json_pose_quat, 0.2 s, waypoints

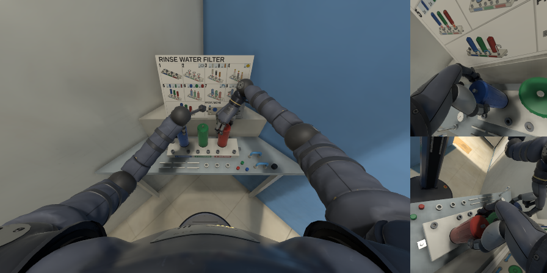R 564 -104 174, 0 0 -100, -64 77 0, 51, tips 15 13 125, 24 79 125, 7 80 125, -10 40 64, -22 39 58. L 570 127 176, 1 0 -100, -87 -50 0, 52, tips 15 -9 125, 24 -77 125, 6 -77 126, -10 -41 66, -22 -39 59. Base. Head 0 55. Camera 123 0 737, 57 0 -82, 0 -100 0
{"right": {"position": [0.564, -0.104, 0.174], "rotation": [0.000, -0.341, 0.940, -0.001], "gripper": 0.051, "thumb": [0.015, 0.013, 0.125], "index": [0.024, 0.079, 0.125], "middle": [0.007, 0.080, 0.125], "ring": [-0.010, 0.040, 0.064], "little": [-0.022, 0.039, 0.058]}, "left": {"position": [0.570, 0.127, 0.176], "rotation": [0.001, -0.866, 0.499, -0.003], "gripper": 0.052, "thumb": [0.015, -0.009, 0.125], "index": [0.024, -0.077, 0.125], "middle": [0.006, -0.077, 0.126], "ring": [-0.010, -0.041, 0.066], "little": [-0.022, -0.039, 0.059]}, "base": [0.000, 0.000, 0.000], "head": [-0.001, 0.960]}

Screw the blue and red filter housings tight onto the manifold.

{"right": {"position": [0.565, -0.104, 0.175], "rotation": [0.000, -0.329, 0.944, -0.001], "gripper": 0.036, "thumb": [0.016, 0.031, 0.122], "index": [0.023, 0.069, 0.124], "middle": [0.007, 0.070, 0.123], "ring": [-0.010, 0.040, 0.061], "little": [-0.021, 0.040, 0.055]}, "left": {"position": [0.569, 0.126, 0.176], "rotation": [-0.001, -0.860, 0.511, 0.001], "gripper": 0.036, "thumb": [0.016, -0.025, 0.123], "index": [0.023, -0.069, 0.123], "middle": [0.006, -0.069, 0.123], "ring": [-0.010, -0.041, 0.063], "little": [-0.020, -0.039, 0.057]}, "base": [0.000, 0.000, -0.001]}
